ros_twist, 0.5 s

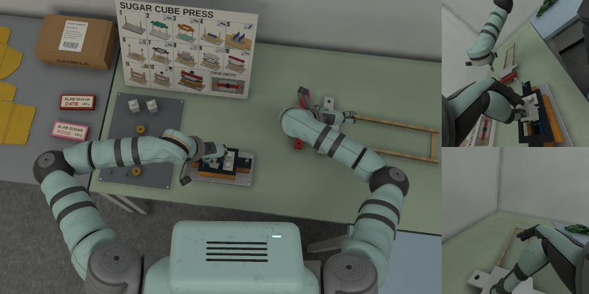R 556 -306 119, 56 -30 -77, -27 -95 17, 81, tips 12 -17 100, 17 93 103, 3 96 102. L 379 51 149, 0 1 -100, -36 93 1, 6, tips 13 -29 105, 20 -46 106, 6 -49 106. Base. Camera 83 21 1234, 29 1 -96, 4 -100 0

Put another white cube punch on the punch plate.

right_twist: {linear: {x: -0.001, y: 0.000, z: 0.000}, angular: {x: 0.00, y: 0.00, z: 0.00}}
right_gripper: {position: 0.081}
right_thumb: {thumb_x: 0.000, thumb_y: 0.000, thumb_z: 0.000}
right_index: {index_x: 0.000, index_y: 0.000, index_z: 0.000}
right_middle: {middle_x: 0.000, middle_y: 0.000, middle_z: 0.000}
left_twist: {linear: {x: 0.003, y: -0.016, z: -0.019}, angular: {x: 0.00, y: 0.00, z: 0.00}}
left_gripper: {position: 0.000}
left_thumb: {thumb_x: 0.000, thumb_y: 0.007, thumb_z: 0.002}
left_index: {index_x: 0.001, index_y: -0.004, index_z: 0.000}
left_middle: {middle_x: 0.000, middle_y: 0.000, middle_z: 0.000}
cmd_vel: {linear: {x: 0.000, y: 0.000}, angular: {z: 0.000}}
